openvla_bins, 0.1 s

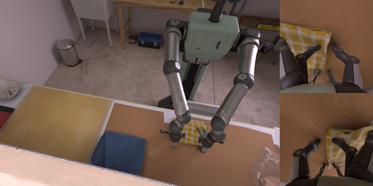R 233 313 1153, 15 54 83, 19 -84 51, 30, tips 0 -25 145, 23 102 129, 0 23 147, -23 102 129. L 392 337 1134, -11 50 86, -18 84 -51, 30, tips 0 25 145, 23 -102 129, 0 -23 146, -23 -102 129. Base. Camera 1979, 1 -61 -79

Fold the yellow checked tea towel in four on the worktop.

128 128 129 128 128 128 60 128 128 128 128 128 128 128 128 128 128 128 128 128 128 129 128 128 128 60 128 128 128 128 128 128 128 128 128 128 128 128 128 128 128
